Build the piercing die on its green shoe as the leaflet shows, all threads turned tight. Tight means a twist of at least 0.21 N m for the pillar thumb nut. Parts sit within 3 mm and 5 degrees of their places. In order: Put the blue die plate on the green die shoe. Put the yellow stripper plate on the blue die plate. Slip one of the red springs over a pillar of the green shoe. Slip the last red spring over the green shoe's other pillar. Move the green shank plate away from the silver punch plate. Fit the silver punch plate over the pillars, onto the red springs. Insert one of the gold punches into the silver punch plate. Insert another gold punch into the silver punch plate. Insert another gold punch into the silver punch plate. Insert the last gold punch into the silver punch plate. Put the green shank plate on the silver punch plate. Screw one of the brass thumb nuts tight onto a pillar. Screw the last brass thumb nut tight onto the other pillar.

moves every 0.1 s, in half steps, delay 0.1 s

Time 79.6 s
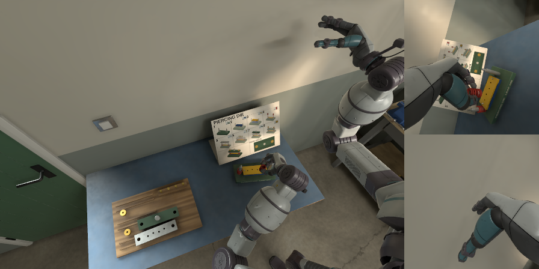C557 R602601429409500541541495591119t521486652i530630654m506630655e660717388 L576744368453587514469499405018t522463653i533425654m509423654e526749267

L568498543502490500500e538474565
L539510526502494500500e503468540
L516514512500498500500m499510496e483472519
Le479476509
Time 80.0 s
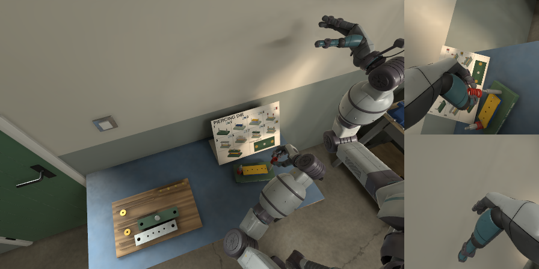C557 R602601429409500541541495591119t521486652i530630654m506630655e660717387 L588744375452587512476500403018t522462653i534425654m509423654e530744277

Le480480506
Lt500489497i499504499m500507497e481482504
hold
hold
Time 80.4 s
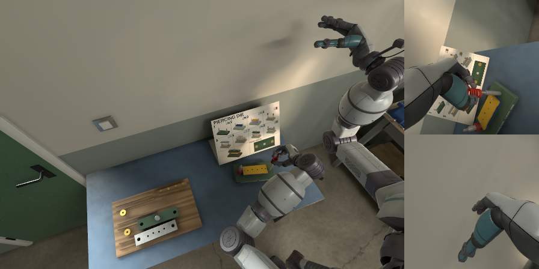C557 R602601429409500541541495591119t521486652i530630654m506630655e660717387 L588744376452587512476500403019t521463653i533424654m509423654e527740278

hold
hold
L500504502499500494500
L501508504498500489500
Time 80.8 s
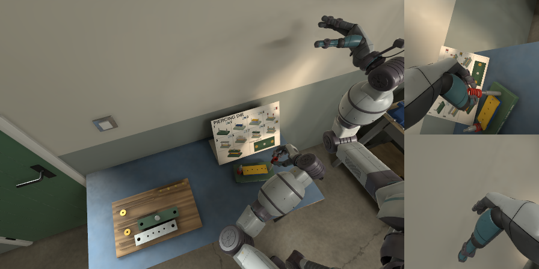C557 R602601429409500541541495591119t521486652i530630654m506630655e660717387 L588744376452587512475500403019t521463653i533424654m509423654e527740278

L499518504
L500524502
L500530498
L500528498
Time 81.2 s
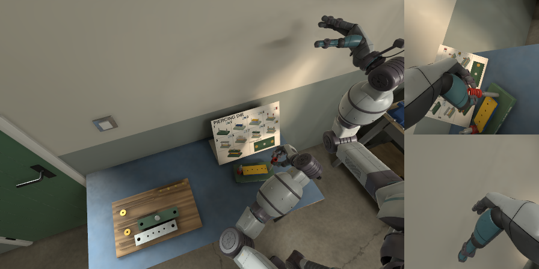C557 R602601429409500541541495591119t521486652i530630654m506630655e660717387 L589748376456589511475500403019t521463653i533424654m509423654e527743275

L500534500e497510487
L500544500t500487497m499508497e497512485
L500560500t500486496i499505498e499518477
L500568500t501484495i499506498m499510496e502522474
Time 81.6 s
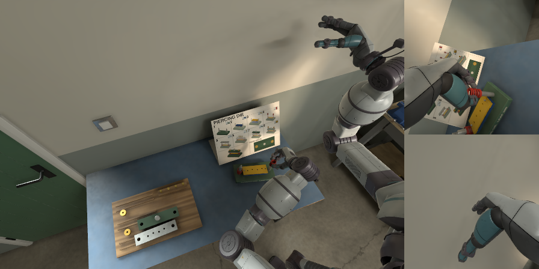C557 R602601429409500541541495591119t521486652i530630654m506630655e660717387 L589756376456589511475500403019t521463653i533424654m509423654e527746272

L500560500t500489497i500504499m500507497e502520476
L500546498t500488497e502516482
L500532500t500487497i499505499m500508497e501510486
L500526500t500488497i499504499
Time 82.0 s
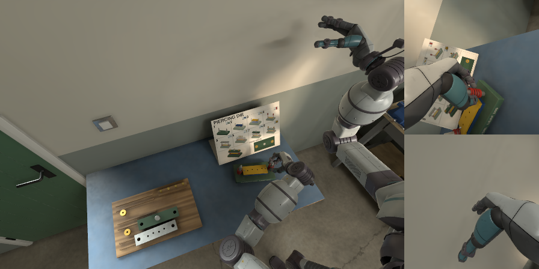C557 R602601429409500541541495591119t521486652i530630654m506630655e660717387 L589768376456589511476500403019t521463653i534424654m509422654e527749268

L500514500
hold
Lt501488497
Lt501487497
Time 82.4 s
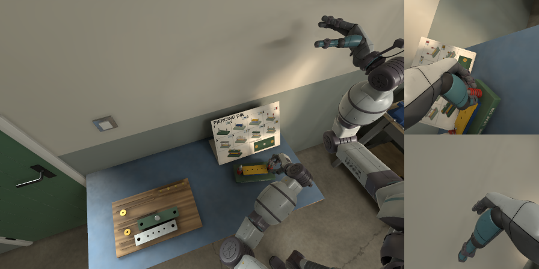C557 R602601429409500541541495591119t521486652i530630654m506630655e660717387 L589770376456589511475500403019t521463653i534425654m509422654e527750267

L500502500t501489497m499507497
Lt500496499i500501499m500502499
Lt500501500i500499500m500499500
hold
Lt500501500i500499500m500499500
Lt500501500i500499500m500499500
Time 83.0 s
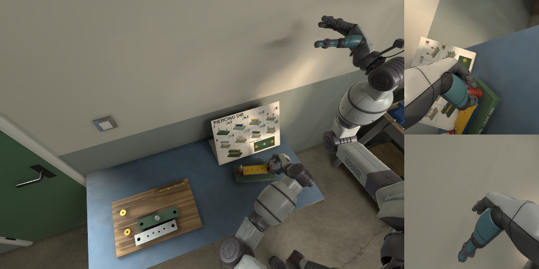C557 R602601429409500541541495591119t521486652i530630654m506630655e660717387 L589770376456589511475500403022t521465653i534423654m509421654e527750267

Lt500503500i500497500m500497500
Lt501506500i500493500m500494500
Lt501505500i500493500m500495500
Lt501504500m500497500
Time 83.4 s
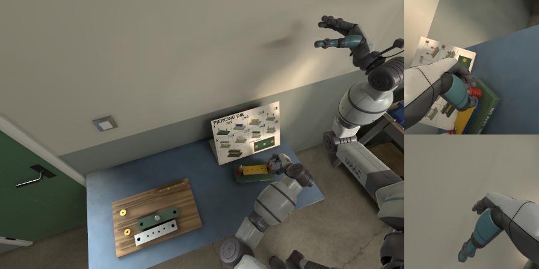C557 R602601429409500541541495591119t521486652i530630654m506630655e660717387 L589770376456589511475500403032t521469653i534418654m509416654e527750267

L500496500t500503500
L500476498i500498500m500499500
L501450496t500500501
L502420499t500499500
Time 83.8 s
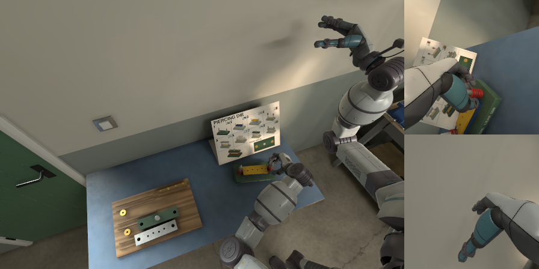C557 R602601429409500541541495591119t521486652i530630654m506630655e660717387 L589765376456589511475500403036t521471653i534415654m509414655e527749268

L499402498t500501500i500497500m500497500e493464539
L481398491
L457414483499502498500m500498500
L427454470499502496500
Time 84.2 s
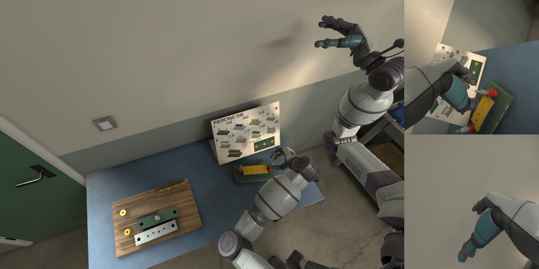C557 R602601429409500541541495591119t521486652i530630654m506630655e660717387 L585746374457589512475500403040t521472653i534412654m509412655e523742273

L405488459499502494500
L394510454501502494500
L394512454502504492500e427500402
L396512455
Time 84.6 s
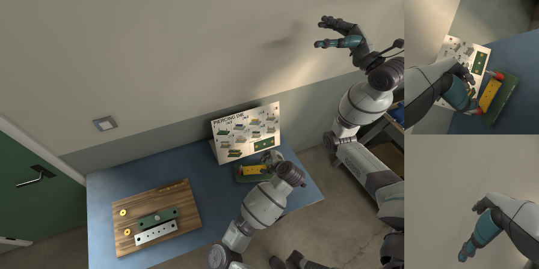C557 R601601429409500541541495591119t521486652i530630654m506630655e660717387 L565746365461591514472503404040t521472653i534412654m509412655e509743256

L396512455499502494500
L396514455500502492500
L393512456500502492500
L393512456501502494500
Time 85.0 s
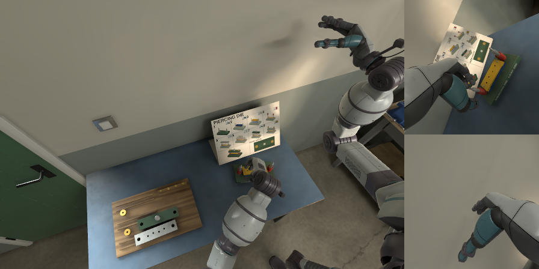C557 R602601429409500541541495591119t521486652i530630654m506630655e660717387 L544748356466593514471504404040t521472653i534412654m509412655e498741236

L396510455501504494500
L396512455500504492500
L396510455500502492500
L396512455501502494500e465466405
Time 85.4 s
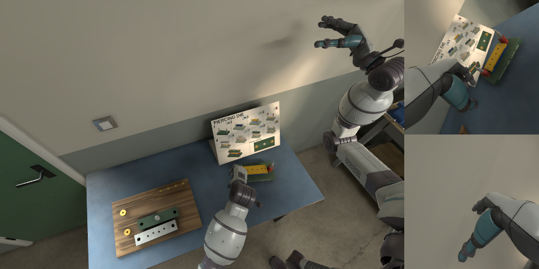C557 R602601429409500541541495591119t521486652i530630654m506630655e660717387 L523750347471594516469506405040t521472653i534412654m509412655e489737215

L396514455501502494500
L395512456500502492500
L398512455500504492500
L396512455499504494500
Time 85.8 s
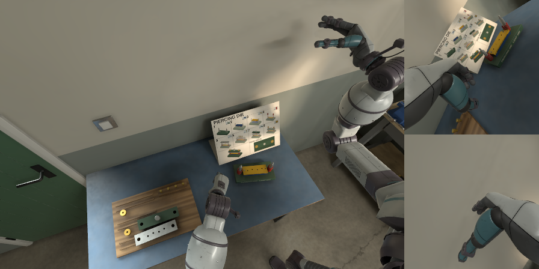C557 R602601429409500541541495591119t521486652i530630654m506630655e660717387 L502753338476596517467508406040t521472653i534412654m509412655e484730198

L396512455499502494500
L395510456500502492500
L396512455500502492500
L396512455501502494500
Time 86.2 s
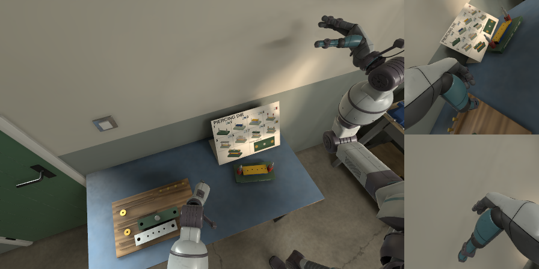C557 R602601429409500541541495591119t521486652i530630654m506630655e660717387 L481755329481597517465510407040t521472653i534412654m509412655e481723185

L396514455501504494500
L396512455499504494500
L396512455499502494500
L397510457499502494500
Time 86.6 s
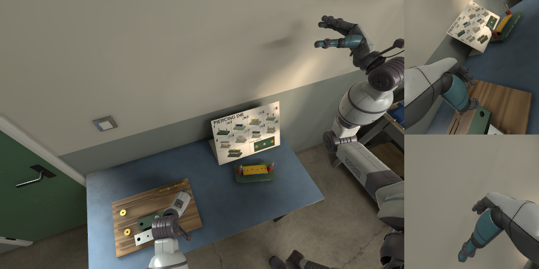C557 R602601429409500541541495591119t521486652i530630654m506630655e660717387 L460758320486597518463512408040t521472653i534412654m509412655e480718179

L395512456499502494500
L395510456499502494500
L403514458499502494500
L429520469499502496500e496496509
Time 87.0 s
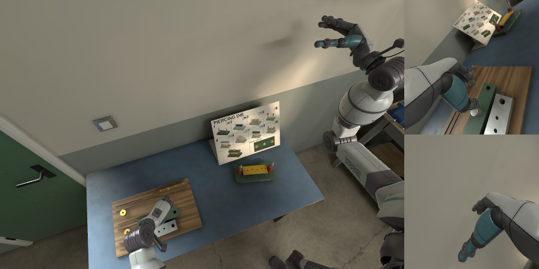C557 R602601429409500541541495591119t521486652i530630654m506630655e660717387 L439760311492598519462515409040t521472653i534412654m509412655e480717179

L457526482e498498508
L480518491500500500500
L493508496
hold
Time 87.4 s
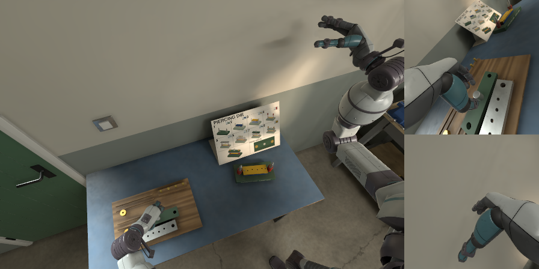C557 R602601429409500541541495591119t521486652i530630654m506630655e660717387 L433764308494598519462515409040t521472653i534412654m509412655e480717180

hold
hold
L502512499498500500500
L503526495496500499500
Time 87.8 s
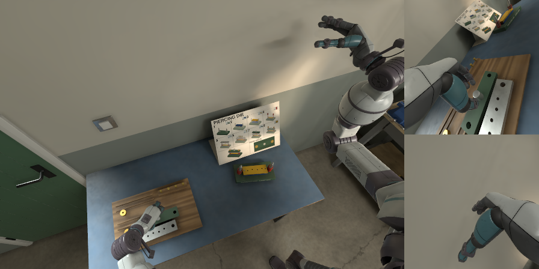C557 R602601429409500541541495591119t521486652i530630654m506630655e660717387 L433764308493598519462515409040t521472653i534412654m509412655e480717180

L503532497
L500528500
L499526504
L499524504
